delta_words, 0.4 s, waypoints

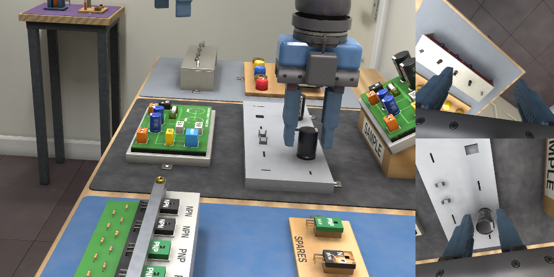R 139 254 645, 0 100 0, 100 0 -5, 37. L -63 169 1089, 0 100 0, -46 0 89, 94. Base. Camera 298, 2 38 93, 100 -4 0

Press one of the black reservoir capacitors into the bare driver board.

R right 0 close 37 L right 0 B500500500
